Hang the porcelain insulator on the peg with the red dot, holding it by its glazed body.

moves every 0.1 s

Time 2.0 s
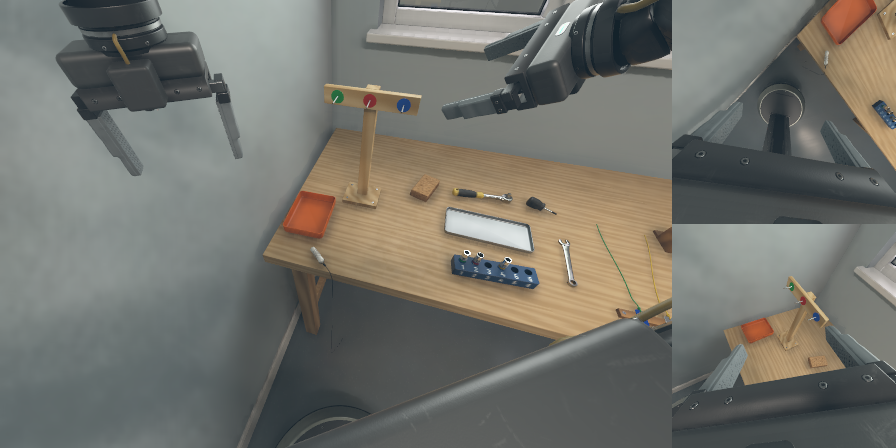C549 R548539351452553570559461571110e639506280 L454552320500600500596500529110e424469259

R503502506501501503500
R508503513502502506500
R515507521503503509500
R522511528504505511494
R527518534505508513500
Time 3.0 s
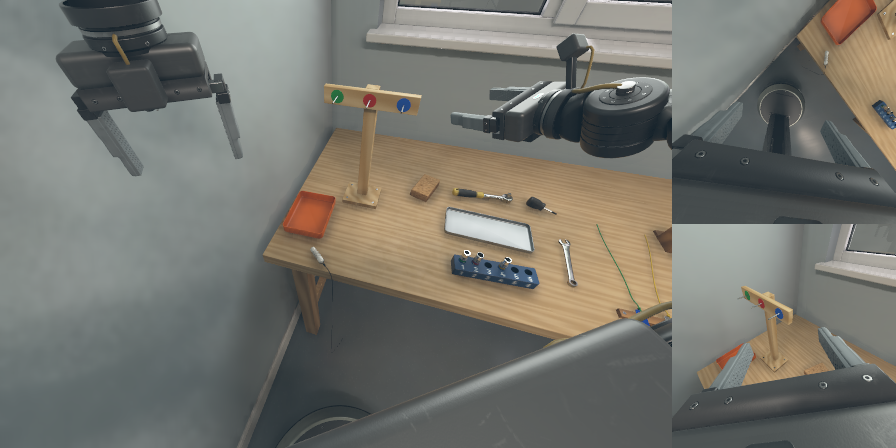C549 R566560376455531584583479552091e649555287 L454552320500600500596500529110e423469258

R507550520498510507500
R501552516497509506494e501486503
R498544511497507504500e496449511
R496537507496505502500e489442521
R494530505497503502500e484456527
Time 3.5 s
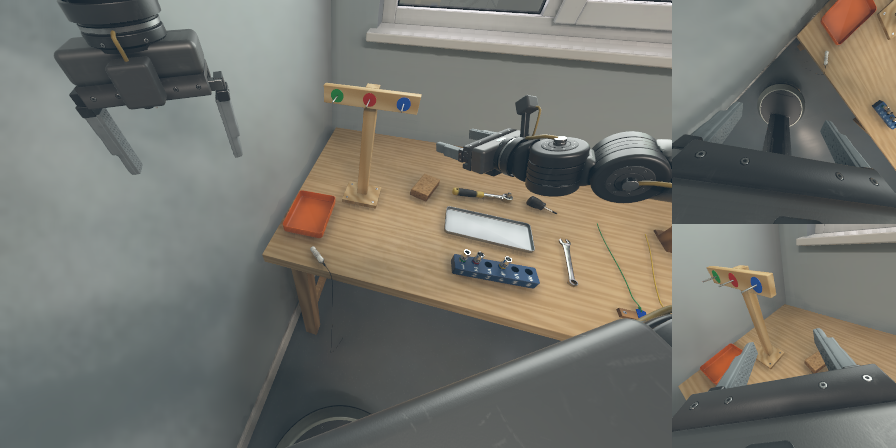C549 R567585384465532588591490540079e647544291 L454552321500600500596500529110e424469258

R490536504496503502494e475468538
R485543503495504501500e468478548
R479549501494503501493e463494552
R475550499493503501500e463507549
R474545496493502500494e464510543
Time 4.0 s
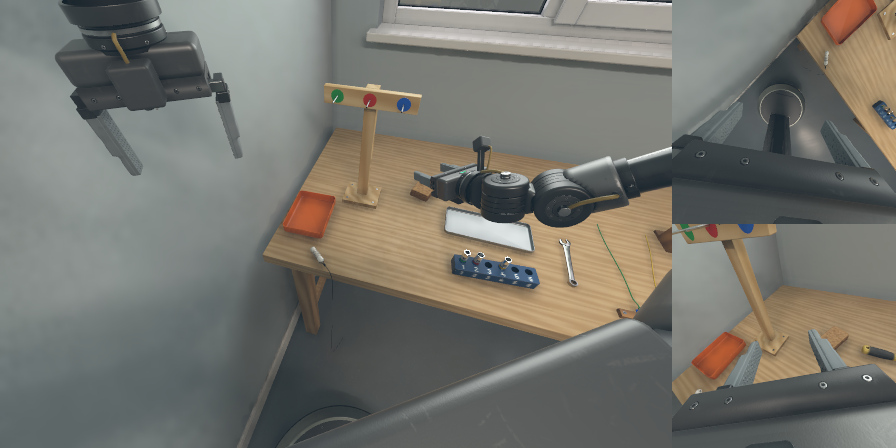C549 R558608385469541586593495535061e631536314 L454552320500600500596500529110e424469258

R477534494494501500500e465506535
R481525494496500500500e464497532
R482522494496500500500e448487537
R483519496496500499494e423476542
R489511499498500499500e432479532
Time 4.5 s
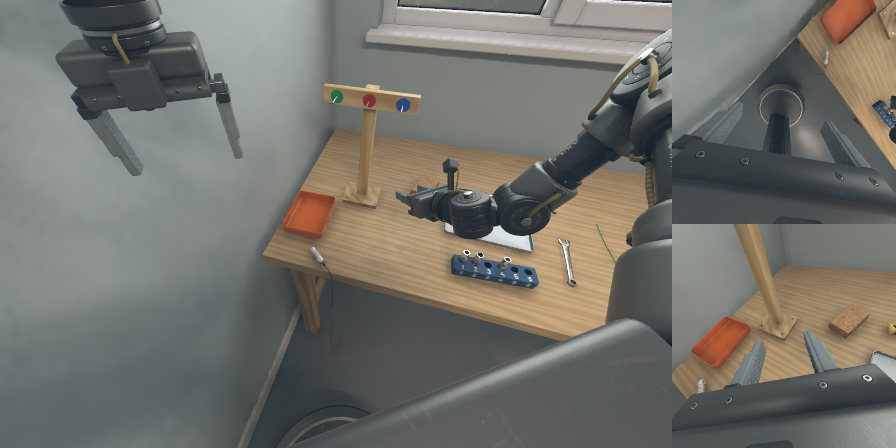C549 R548621382470547583593498536054e605533334 L454552320500600500596500529110e423469259

Re464490515
L500499499
hold
hold
hold
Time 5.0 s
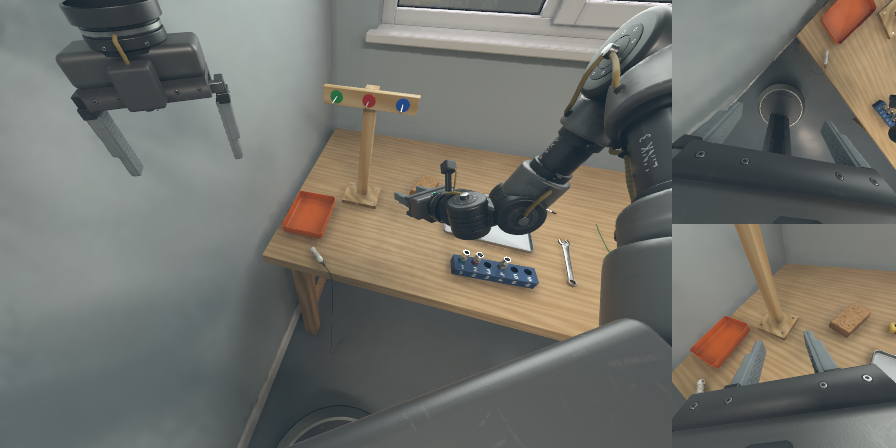C549 R548621383470547583594498535054e596530338 L454552320500600500596500529110e423469259

hold
hold
R499499499
R499499499
hold
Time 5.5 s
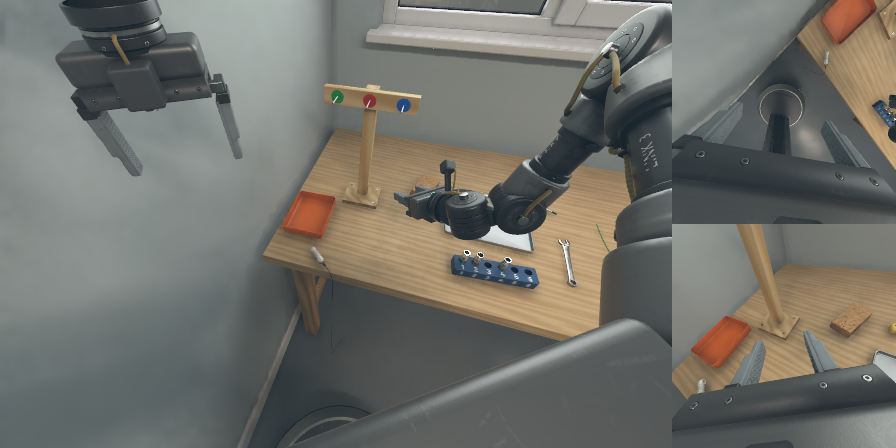C549 R548621382470547583594498535054e596530338 L454552320500600500596500529110e423469259

hold
hold
hold
R503499501
R507497502e509497495
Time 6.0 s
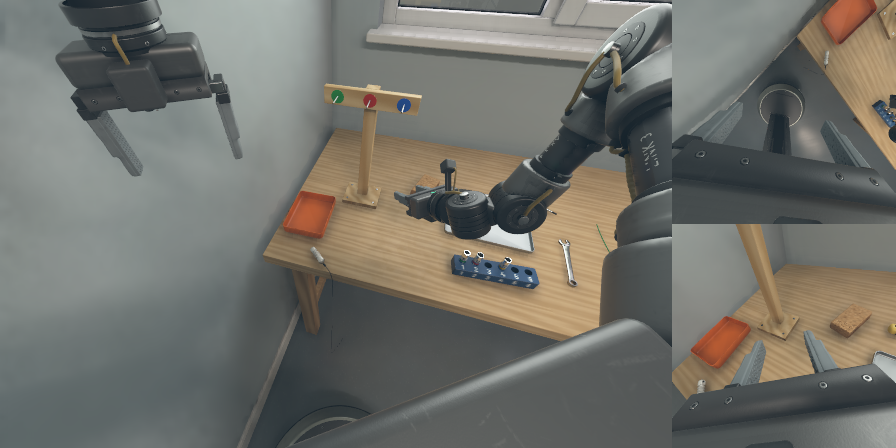C549 R548621383470547583594497535054e596530338 L454552320500600500596500529110e424469258

R511495502501500499500e517497492
R515493502501500498500e525498487
R519492503501499498500e531497483
R522492502501499498500e536498479
R524492501e540501474
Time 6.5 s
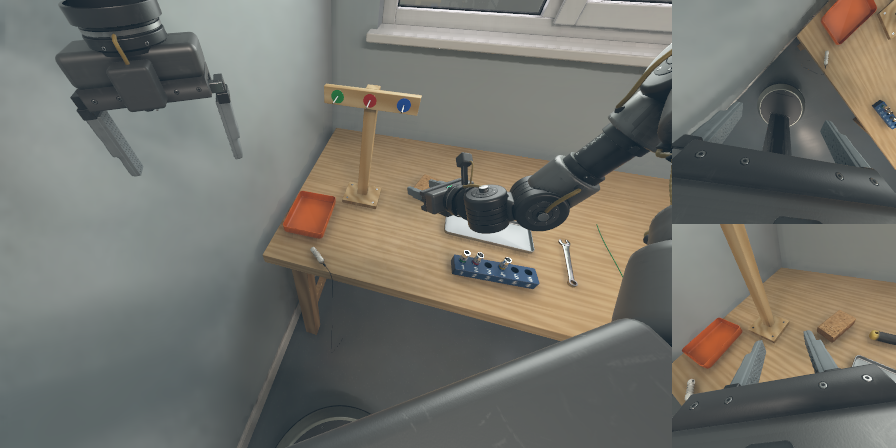C549 R557617384471547583593494536054e610529330 L454552320500600500596500529110e424469258

R525492500500499499500e543504469
R525493498500499499500e545508465
R524494495500498500500e545513461
R523497493e545520458
R520499491499497501500e541526456
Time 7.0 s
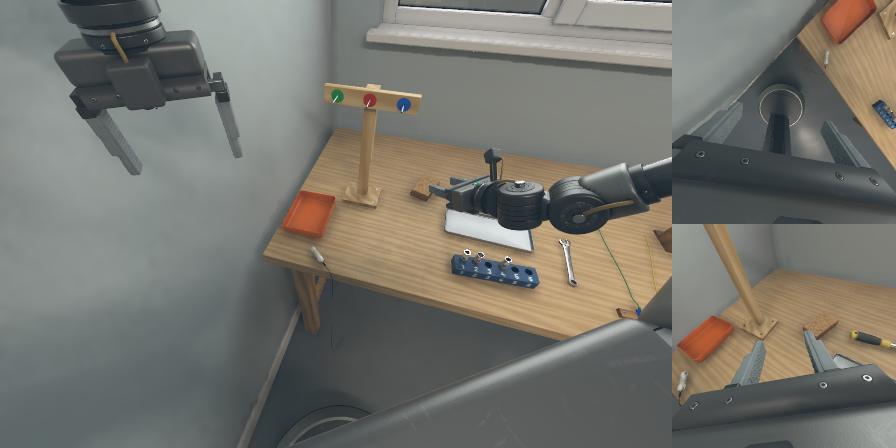C549 R570615382469547583592493538054e633534312 L454552320500600500596500529110e424469258

R516500489499496503500e536532455
R510502488499495504500e532537455
R505504486499495505500e526543456
R499505485499494506500e520547459
R494505485499493507500e514549462
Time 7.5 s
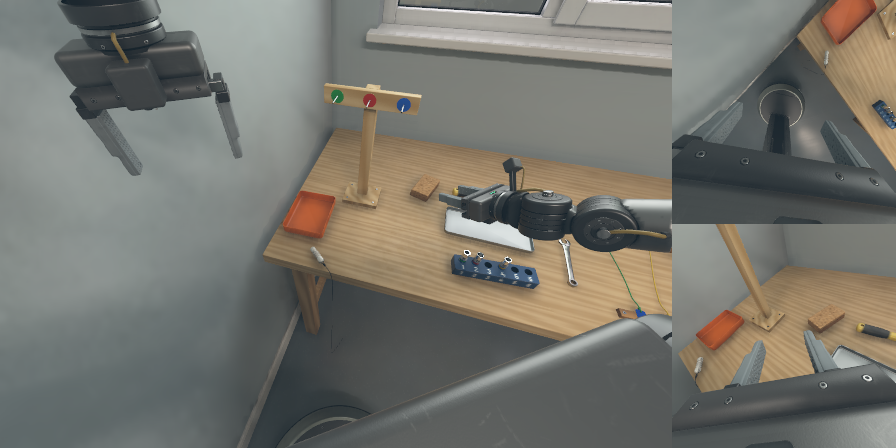C549 R573616375457545578588502547054e648554288 L454552320500600500596500529110e423469258

R490505486500493508500e508550466
R486504486500493508500e502551470
R482503487501492508500e497548476
R481502488501492508500e494545479
R482500489501493507500e492540483
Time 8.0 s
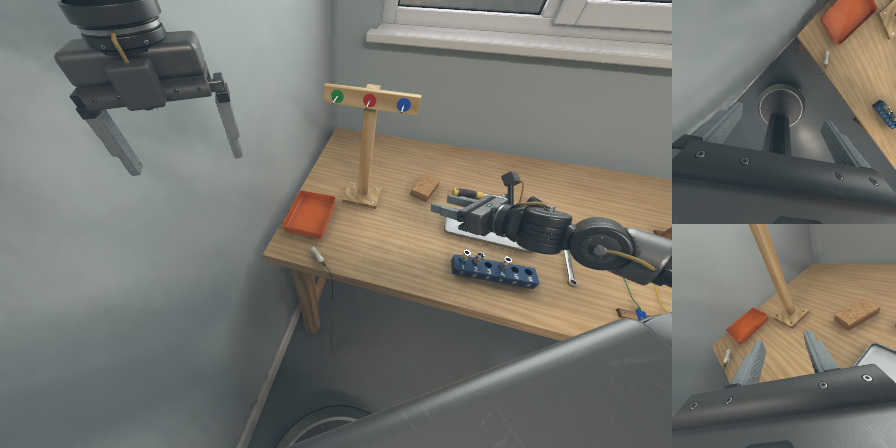C549 R565618368442537572580513558054e649579274 L454552320500600500596500529110e424469258

R482499490501494507500e491535486
R484499492501494506500e491528490
R486499493501495505500e491523493
R490499495501497503500e494516495
R494499497501498502500e496509498
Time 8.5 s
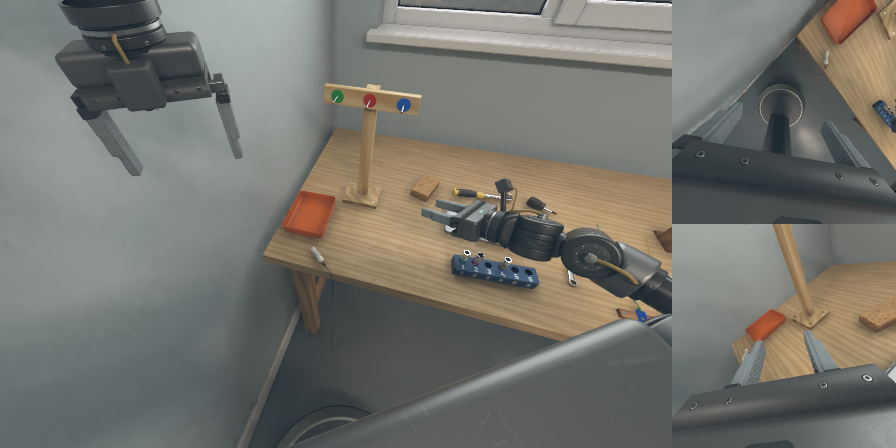C549 R558618365433530568574519565054e645594269 L454552320500600500596500529110e424469258

Re499504498
hold
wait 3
R501500500
hold
hold
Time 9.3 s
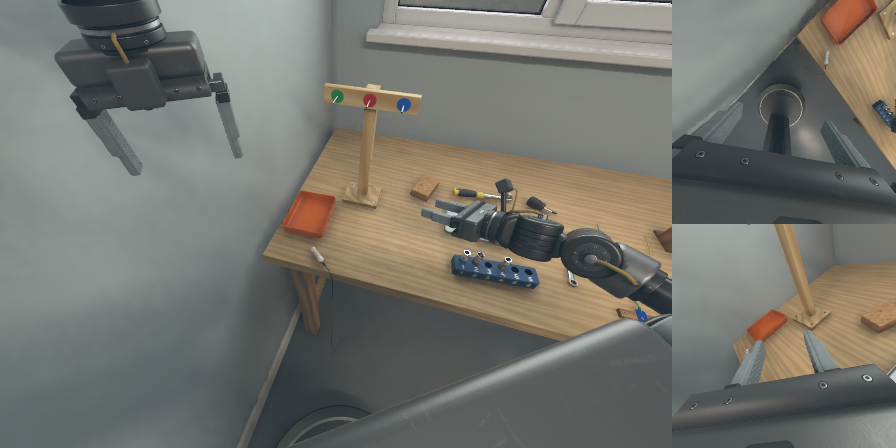C549 R558617365432530567573519565054e644594268 L454552320500600500596500529110e424469258

hold
R493501499499500499500
R485503498498501497500
R475506496497501495500
R467509495496501494497
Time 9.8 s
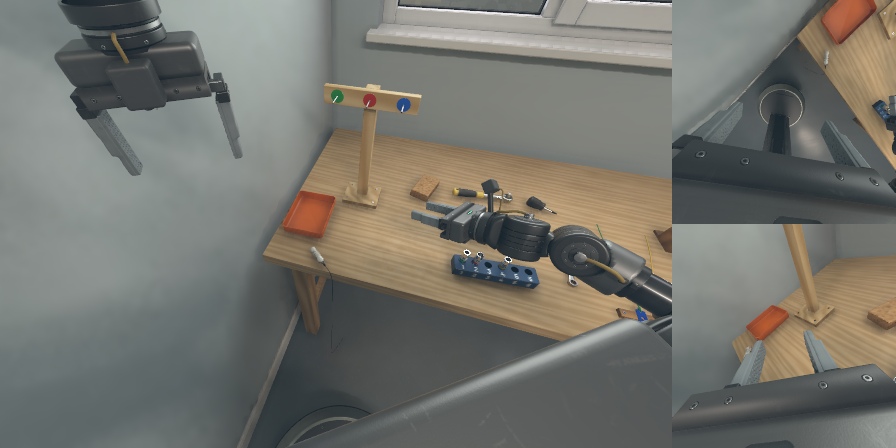C549 R552619364434534567575518564054e642596272 L454552320500600500596500529110e424469258

R459512494496502493497
R454515494495502491500
R452517493494502491500
R453518493494502491500
R453520493495502491500
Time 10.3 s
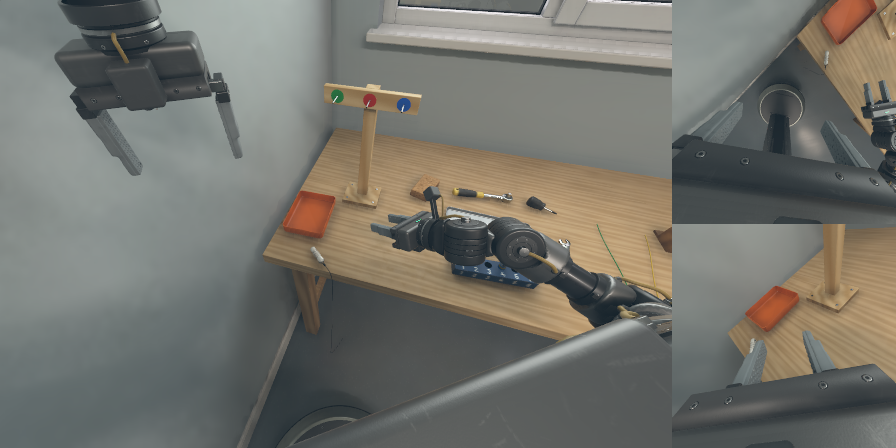C549 R527628360444550566580511559051e626611289 L454552320500600500596500529110e424469258

R454520493495501491500
R453521493495501491497
R454522494495502492500
R455524493494502492500
R457525493494502492500
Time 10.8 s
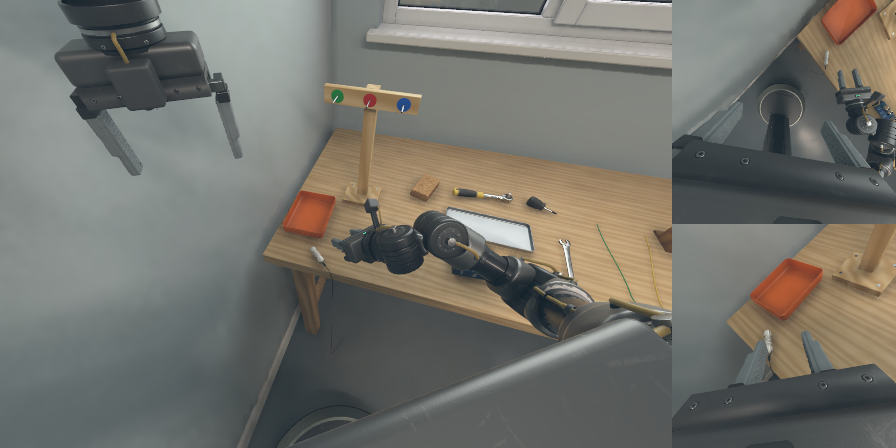C549 R503639357454564562583505556048e598621307 L454552320500600500596500529110e424469258

R463523494496502492500e445510518
R469520495496501494500e453510508
R478515496497501496500e467507504
R486510498498501497500e479503502
R493505499e489502501
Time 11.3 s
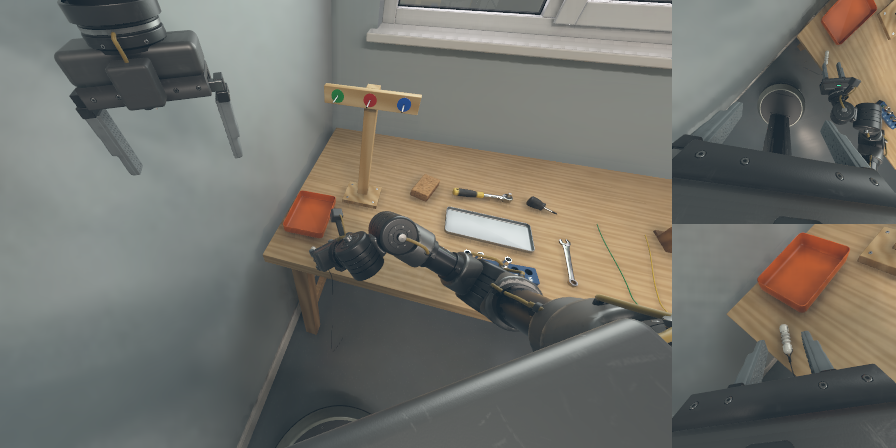C549 R491647356461570560584500554048e578624313 L454552320500600500596500529110e424469258

R496502499
R499502499
hold
hold
hold
hold
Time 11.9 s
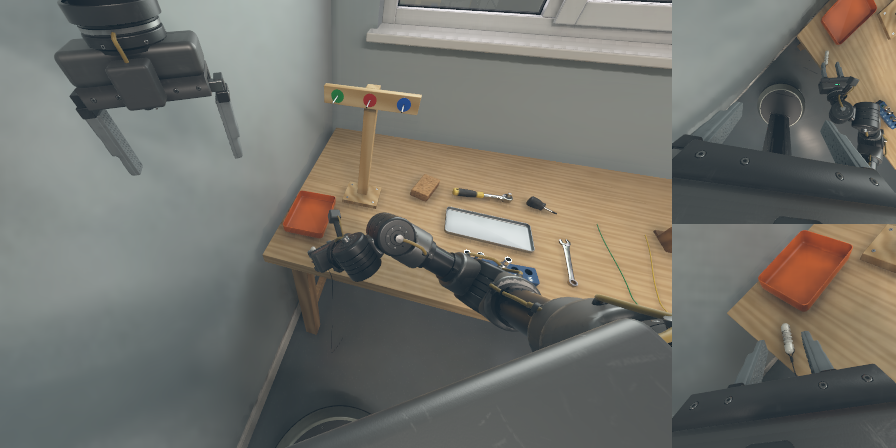C549 R490648355462571559584500554048e577625313 L454552320500600500596500529110e424469258

R499505502500500500492
R497512505500499500485
R496519508
R496522510500499500487
R496520509
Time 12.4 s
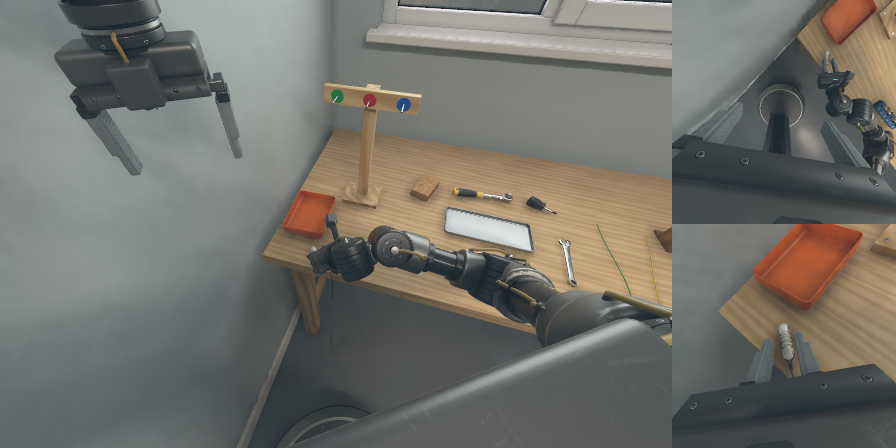C549 R488655358461571559584500555030e583621315 L454552320500600500596500529110e424469258

R496517508
R496513506
R498510505
R499505503
hold
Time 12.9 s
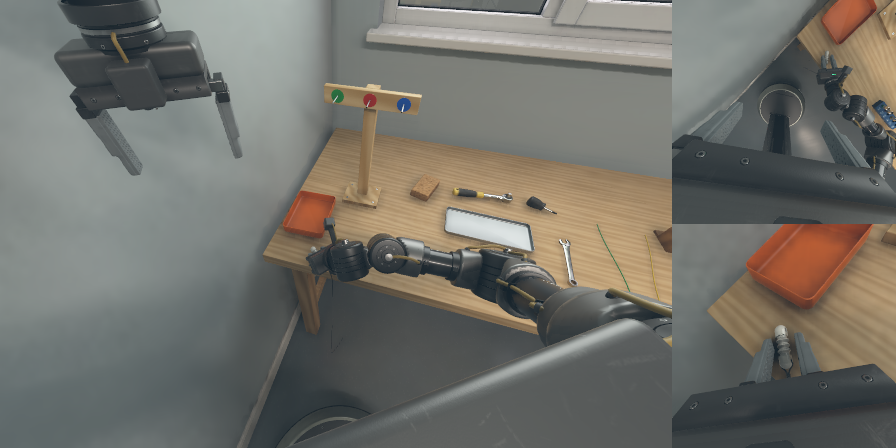C549 R486661361461571559583500555030e583619317 L454552320500600500596500529110e424469258

hold
R500500499500500500470
hold
R500500500
hold
hold
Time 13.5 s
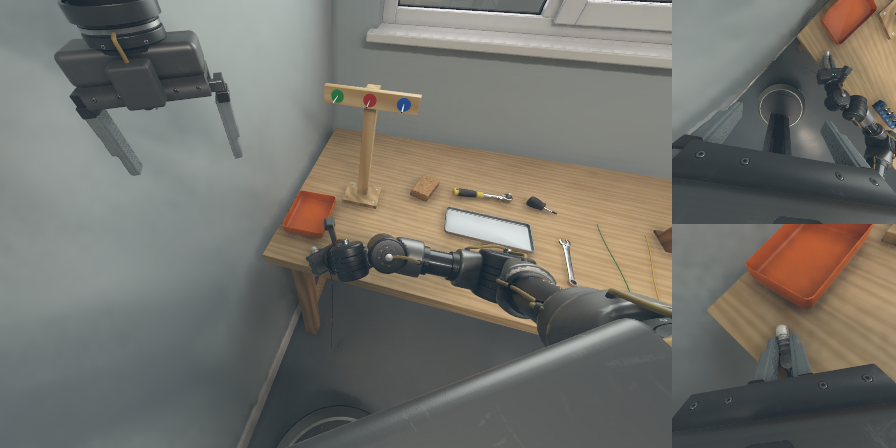C549 R487662361461571559583500555017e583619317 L454552320500600500596500529110e424469258

hold
hold
hold
hold
hold
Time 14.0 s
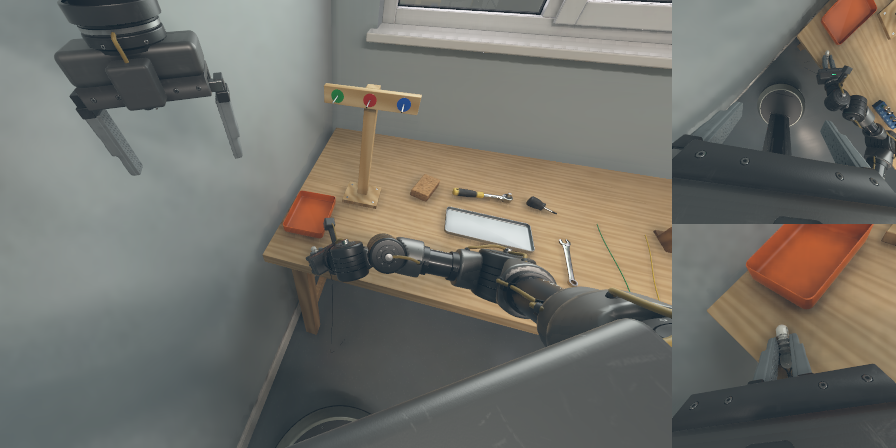C549 R486662361461571559583500555017e583619317 L454552320500600500596500529110e424469258

hold
R500491500
R501482501501499501500
R503469505502498504500
R506461510504496508500
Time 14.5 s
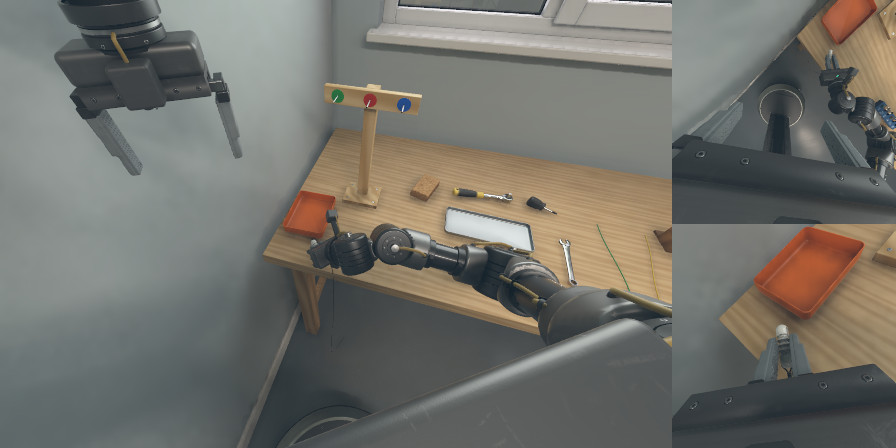C549 R487652363457568559582502557017e585618317 L454552320500600500596500529110e424469258

R509456515507494512500e530486501
R511456518508492514500e536485497
R513458519509492515500
R513461519509492516500
R512464518510492516500
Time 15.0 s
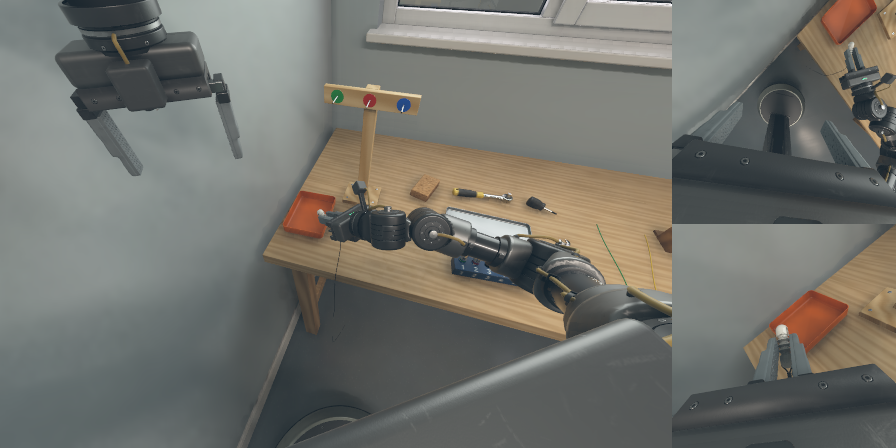C549 R493633371437548560573512567017e601611316 L454552320500600500596500529110e423469258

R513465517510492516500
R513468517509492516500
R513470517509491516500
R512471516509491516500
R513471516509492515500
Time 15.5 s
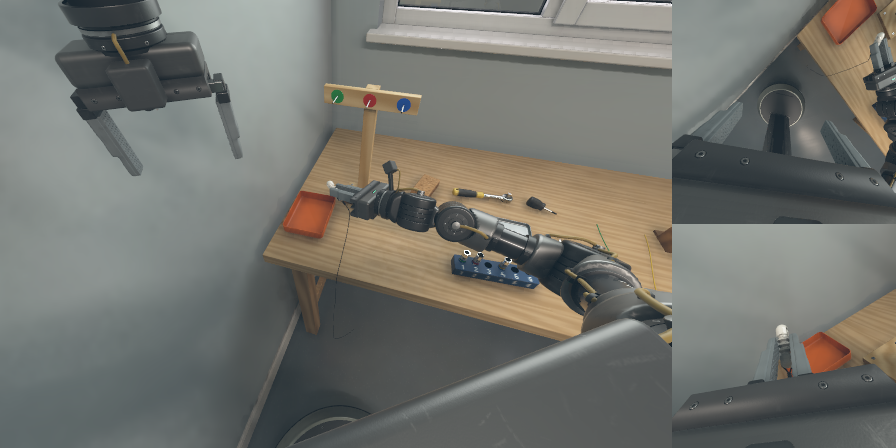C549 R500615381417515554556518581017e612607311 L454552320500600500596500529110e423469258

R512473515509492515500
R512474515509492516500
R512474515509492516500
R512473514509492516500
R512474514509492515500
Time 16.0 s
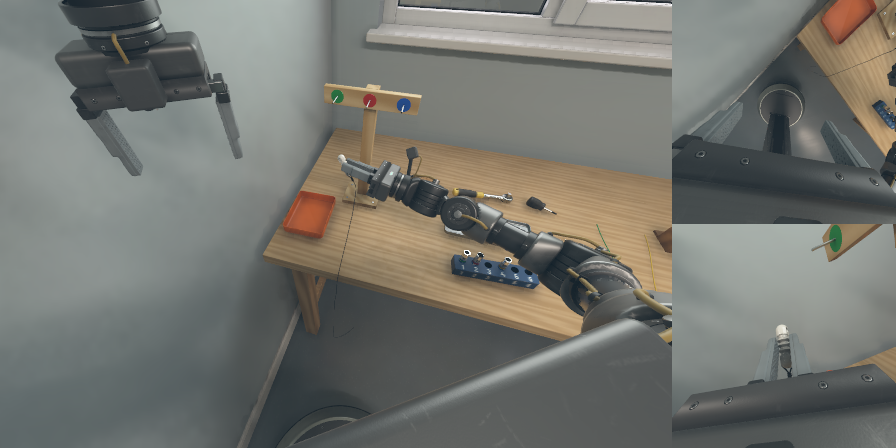C549 R507601388410483541538517591017e612607311 L454552320500600500596500529110e424469258

R512475513509492515500
R512475512509492516500
R511475512509492516500
R511476512509492515500
R510476512509492515500
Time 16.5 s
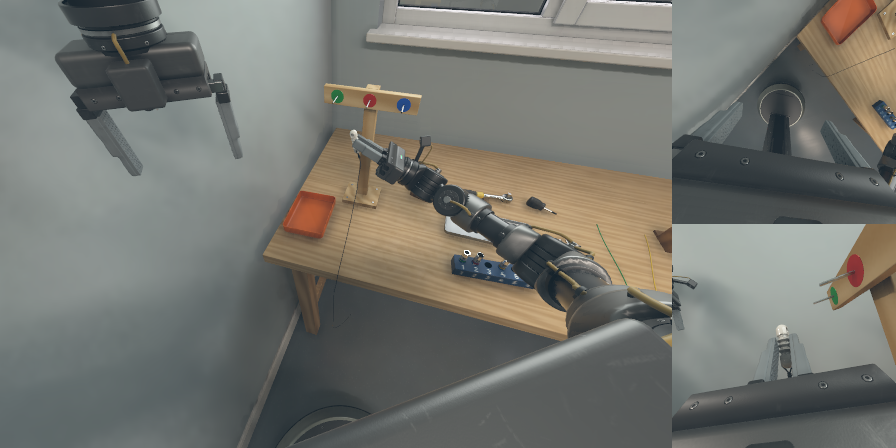C549 R513588395414453523521509597017e603609316 L454552320500600500596500529110e424469258

R509477510508493514500
R507480508507494512500
R505486505505495509500
R503490503503497506500
R501495502
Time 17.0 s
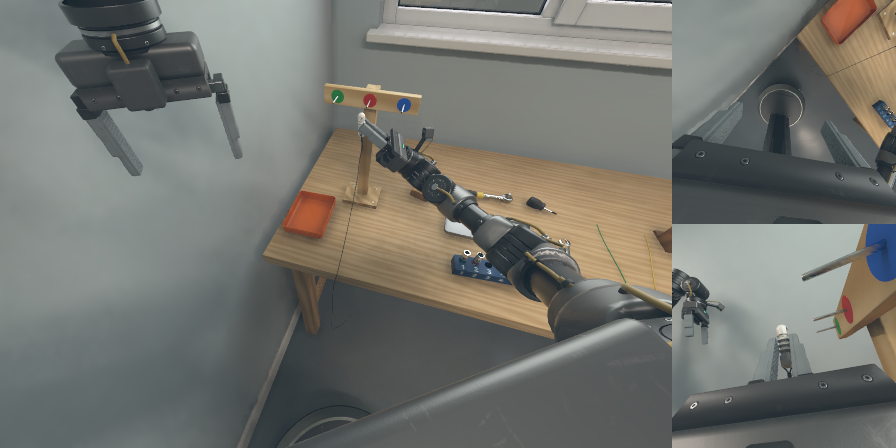C549 R516580398422438510511503599017e592610322 L454552320500600500596500529110e424469258

R500497501501499501500
hold
R500499500
hold
hold
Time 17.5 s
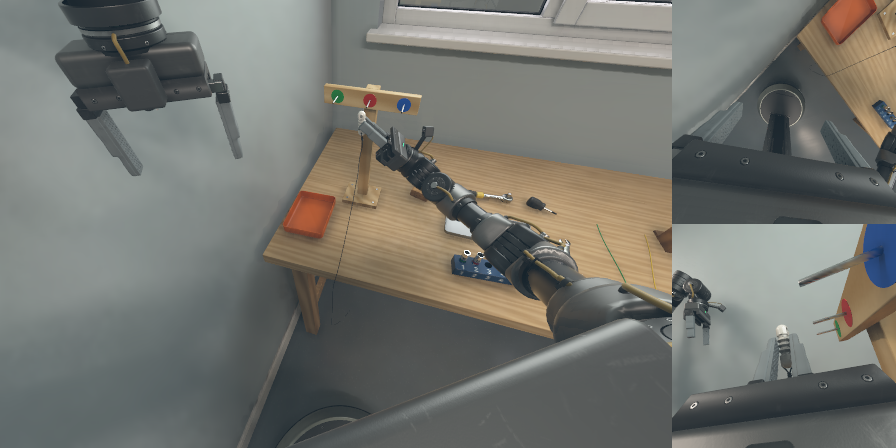C549 R516580398422438509510502599017e591609323 L454552320500600500596500529110e424469258

hold
hold
hold
hold
hold
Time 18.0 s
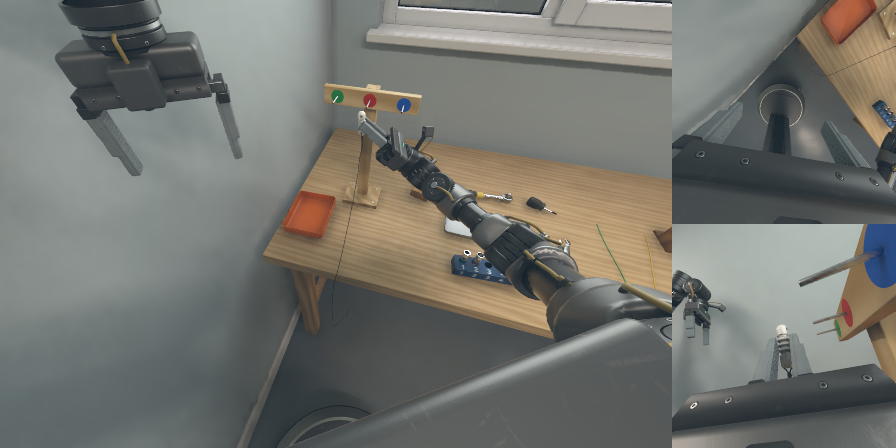C549 R516580398422438509510502599017e591609323 L454552320500600500596500529110e424469258

hold
hold
hold
R502500506500501500500
R505501513499501499500
R506501517499501498500
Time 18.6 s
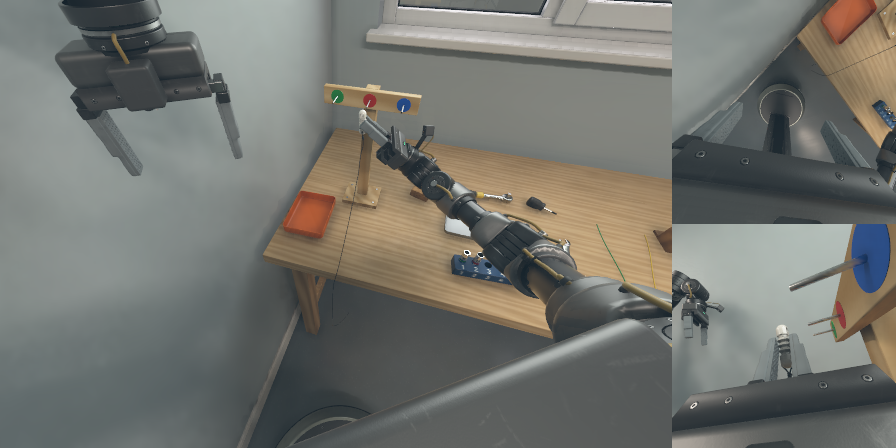C549 R517580401422438510511503599017e590608324 L454552320500600500596500529110e424469258

R506501516
R504500513500501499500
R503499511
R503499510
R503500511
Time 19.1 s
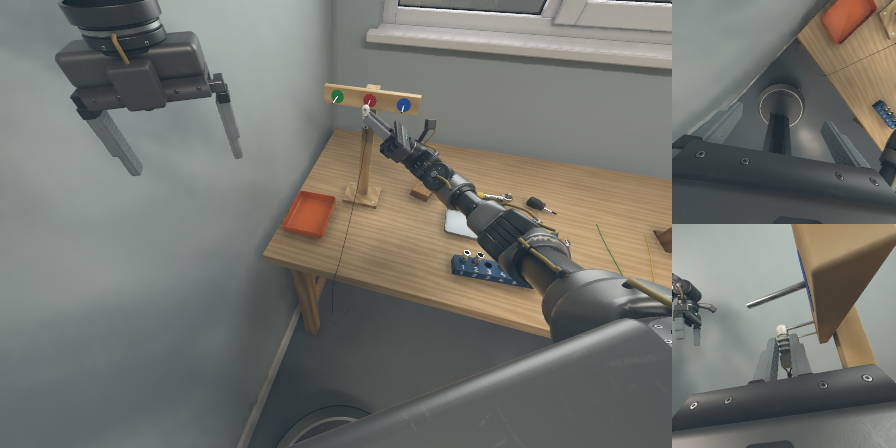C549 R520580408421439511512503599017e587604328 L454552320500600500596500529110e424469258

R503501511
R503500511
R502500507
hold
hold
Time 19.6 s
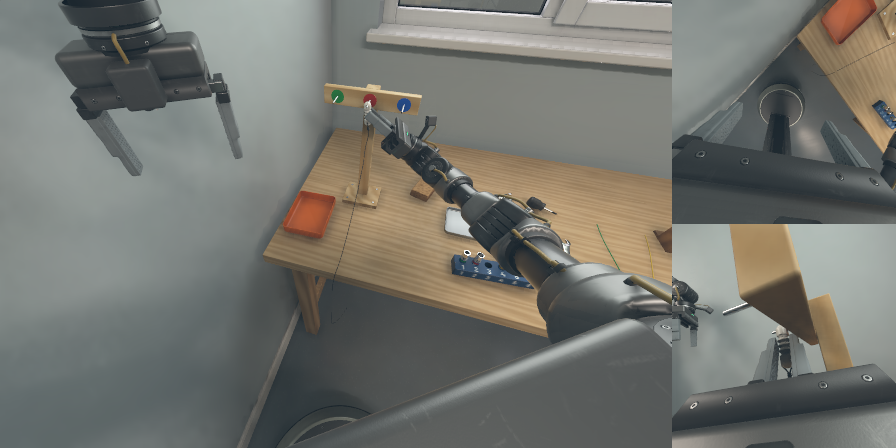C549 R521581412421440511512503599017e583601331 L454552320500600500596500529110e424469258

hold
R500500500
hold
hold
hold
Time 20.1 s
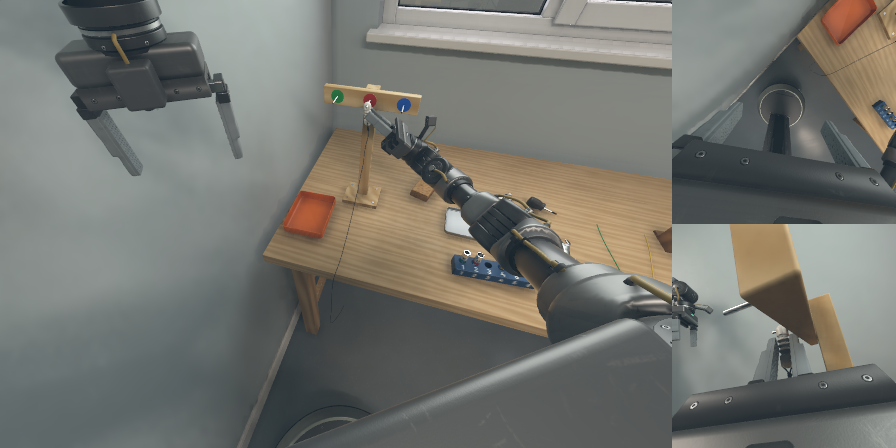C549 R521581412421439511512503599017e583601331 L454552320500600500596500529110e424469258

hold
hold
hold
hold
hold
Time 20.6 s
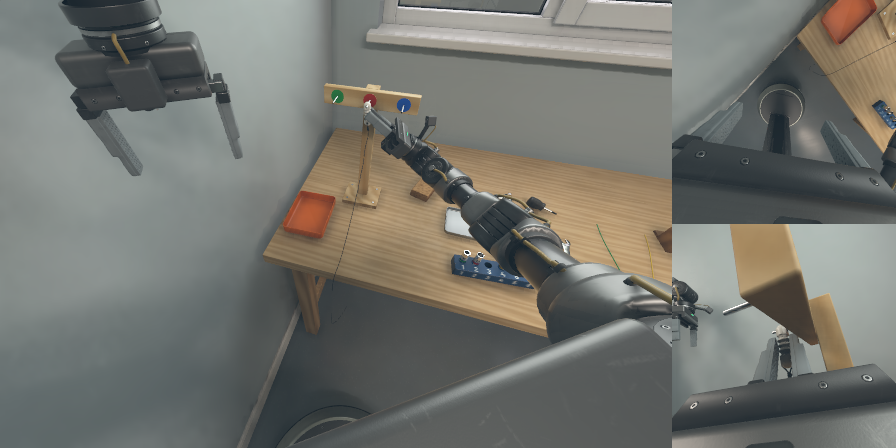C549 R521581412421439511512503599017e583601331 L454552320500600500596500529110e424469258

hold
hold
hold
hold
hold
R500500500500500500510
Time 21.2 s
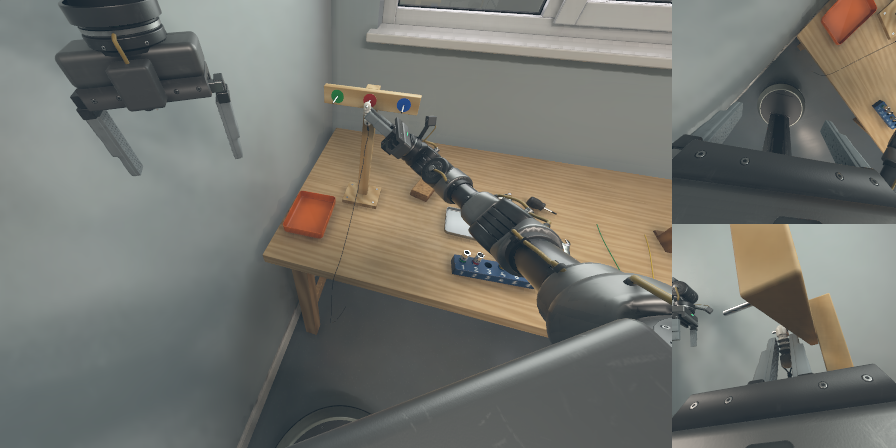C549 R521581412421440511512503599017e583601331 L454552320500600500596500529110e424469258

R500500500500500500506
hold
hold
R500500500
R505503498
